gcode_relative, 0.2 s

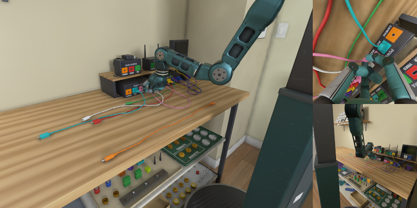R 502 254 37, 69 16 -70, 69 15 71, 20, tips 0 29 105, 10 6 150, -12 7 152. Base. Camera -311 623 370, 81 -41 -42, -45 -89 1

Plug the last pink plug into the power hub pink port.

G91 G1 X7.3 Y1.4 Z0.2 A0.0 B0.0 C1.7 S5.2
